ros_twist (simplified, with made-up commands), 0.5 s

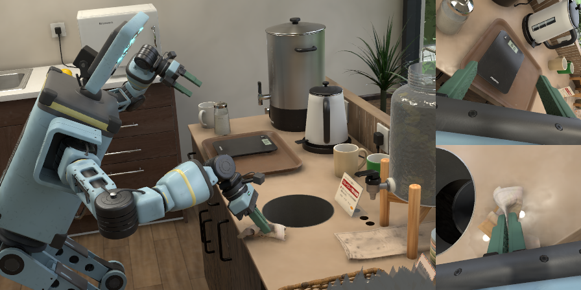R 564 -481 874, 52 -22 -82, -38 -92 0, 4. L 502 262 1086, 76 -17 -63, 29 -78 56, 90. Camera 216 -1880 1665, 16 92 -35, 98 -19 -8

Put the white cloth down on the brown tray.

right_twist: {linear: {x: 0.003, y: 0.095, z: -0.004}, angular: {x: 0.00, y: 0.00, z: 0.00}}
right_gripper: {position: 0.005}
left_twist: {linear: {x: 0.000, y: 0.000, z: 0.000}, angular: {x: 0.00, y: 0.00, z: 0.00}}
left_gripper: {position: 0.090}
